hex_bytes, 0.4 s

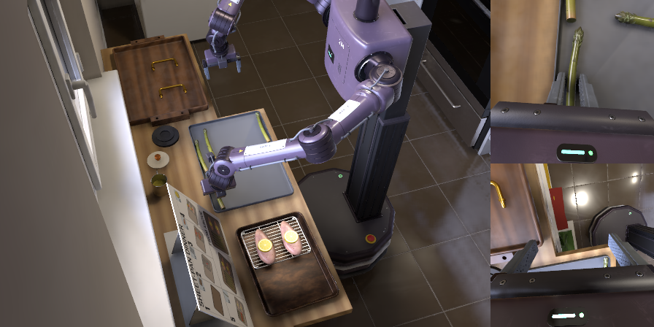R -96 1439 1621, 6 98 17, 97 -9 21, 110. L -115 1571 1161, -13 89 43, 96 0 29, 21. Base. Camera 1592, -1 78 63, 100 1 0

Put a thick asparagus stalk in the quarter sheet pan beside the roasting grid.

8008008008008008000008008008007F77FF800EB0800800800
